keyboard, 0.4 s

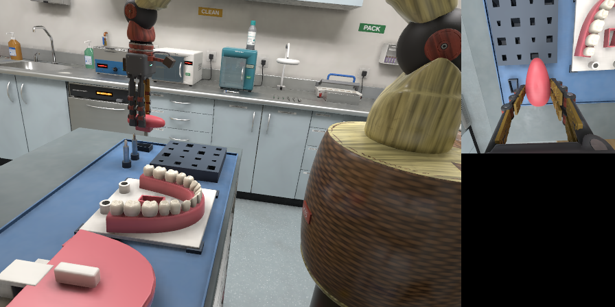R -236 250 832, -1 100 1, -11 0 -99, 55. Base. Camera 404, 4 38 92, 100 -10 0

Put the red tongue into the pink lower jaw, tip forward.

> d29 s92 x9
